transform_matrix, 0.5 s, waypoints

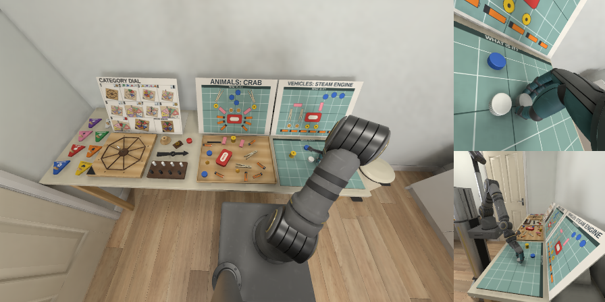R 438 -308 19, 0 0 -100, 73 -68 0, 24, tips 13 20 105, 18 56 106, 3 57 105. Base. Camera 10 161 701, 56 2 -83, 4 -100 0
matrix: 0.684 0.730 -0.003 0.438 0.730 -0.684 -0.001 -0.308 -0.003 -0.001 -1.000 0.019; gripper: 0.024; thumb: 0.013 0.020 0.105; index: 0.018 0.056 0.106; middle: 0.003 0.057 0.105
base: 0.000 0.000 0.000

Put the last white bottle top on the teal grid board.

matrix: 0.684 0.730 -0.003 0.439 0.730 -0.684 -0.001 -0.308 -0.003 -0.002 -1.000 0.025; gripper: 0.033; thumb: 0.013 0.013 0.105; index: 0.018 0.063 0.106; middle: 0.003 0.063 0.105
